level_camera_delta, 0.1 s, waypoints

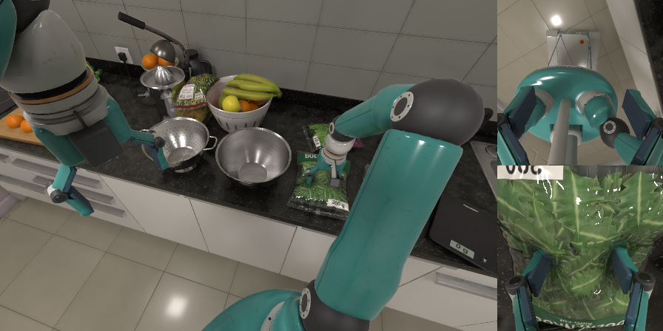R 245 617 449, 0 100 1, -99 0 14, 74. L -170 263 184, 0 100 0, 73 0 69, 96. Camera 1510, 0 77 64, 100 0 0

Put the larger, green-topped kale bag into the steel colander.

R500501500500500500490 L501500501
